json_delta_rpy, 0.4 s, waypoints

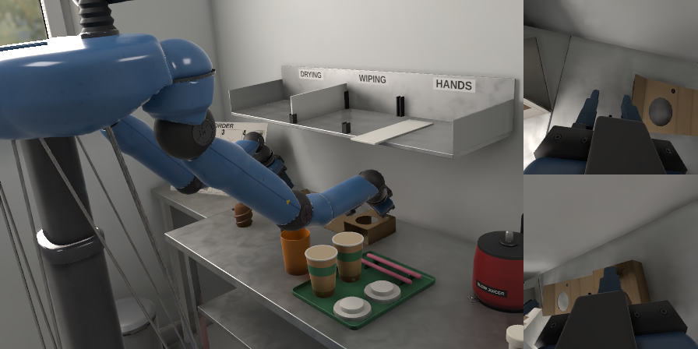R 788 -44 70, 62 40 -68, 1 -86 -50, 0. L 738 371 76, 53 0 -85, 1 -100 0, 42. Base. Camera -349 -1077 724, 54 78 -31, 80 -59 -10

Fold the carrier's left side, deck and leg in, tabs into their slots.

{"right": {"position": {"x": -0.7, "y": -0.4, "z": -4.4}, "rotation": {"roll": -0.6, "pitch": 0.5, "yaw": 0.0}}, "left": {"position": {"x": 2.3, "y": -6.7, "z": -21.6}, "rotation": {"roll": 0.0, "pitch": 4.7, "yaw": 0.0}}, "base": {"forward": -0.1, "left": 0.0, "turn_left": 0.0}}
